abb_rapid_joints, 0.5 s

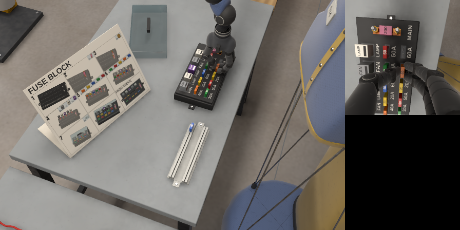R joints 79 65 -124 133 -59 -32 -15, 389 -359 69, 0 -1 -100, -97 26 0, 3, tips 0 -13 176, 15 12 177, -15 12 178. Torso joints 942. Base. Camera 462 737 1251, 6 -58 -81, -99 -10 0
MoveAbsJ [78.9,65.5,-123.6,133.1,-58.5,-32.4,-14.9], vmax, fine, tool0;
g_MoveTo 3.0;
Set_thumb [0.0,-13.5,175.7];
Set_index [15.2,12.1,177.5];
Set_middle [-15.2,12.1,177.6];
Set_torso [941.8];
Set_base [0.0,0.0,0.0];

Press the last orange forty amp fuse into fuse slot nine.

MoveAbsJ [78.0,65.3,-123.6,132.2,-57.5,-32.7,-15.9], vmax, fine, tool0;
g_MoveTo 0.0;
Set_thumb [0.0,5.0,167.1];
Set_index [15.2,-3.9,170.5];
Set_middle [-15.2,-3.9,170.6];
Set_torso [940.9];
